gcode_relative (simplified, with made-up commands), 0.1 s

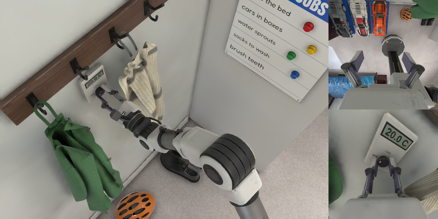R 778 -301 1220, 100 -1 1, -1 -85 53, 28. L 564 247 1251, 0 0 -100, 0 -100 0, 96. Camera 300 -47 2113, 29 -34 -89, -75 -66 1

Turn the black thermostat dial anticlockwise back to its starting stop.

T1 G91 G1 X0.0 Y0.0 Z0.0 A0.0 B0.0 C0.0 S22.8
